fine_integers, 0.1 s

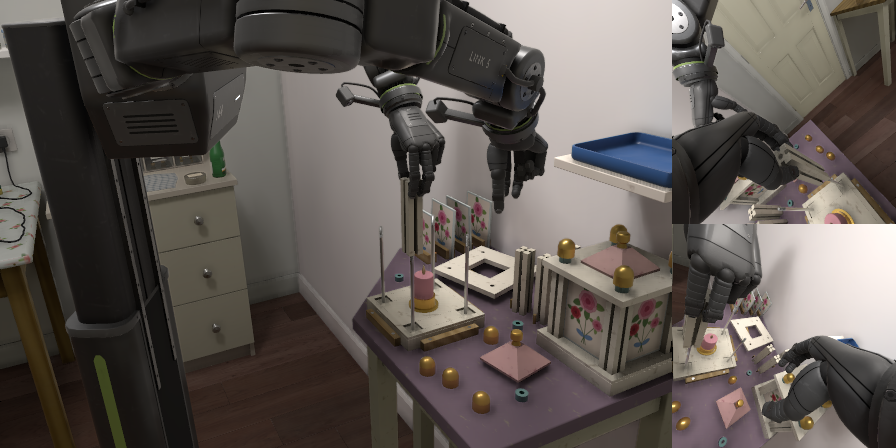R 516 -122 280, 0 0 -100, 43 90 0, 49, tips 12 8 104, 20 70 105, 5 70 105, -8 33 55, -18 32 50. L 394 -41 270, -1 -1 -100, -42 91 -1, 18, tips 12 -24 104, 20 -54 105, 5 -54 105, -9 -36 47, -18 -35 43. Base. Camera 352 -877 555, -8 92 -37, 100 6 -6
51602,-12231,28026,-6872,-30639,12,4890,1246,840,10445,2022,6997,10525,514,6983,10511,-841,3322,5488,-1786,3229,4963,39450,-4092,27019,6744,-30584,171,1784,1200,-2387,10409,1950,-5431,10532,490,-5430,10478,-889,-3603,4668,-1828,-3475,4290,0,0,0

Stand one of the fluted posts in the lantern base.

51610,-12248,28023,-6873,-30641,21,4892,1249,829,10444,2019,6951,10523,511,6999,10514,-845,3324,5469,-1793,3243,4930,39436,-4125,26367,6743,-30584,170,287,1471,-4589,9574,1798,-4186,10131,435,-4392,10062,-908,-3627,4627,-1778,-3432,4325,6,6,1
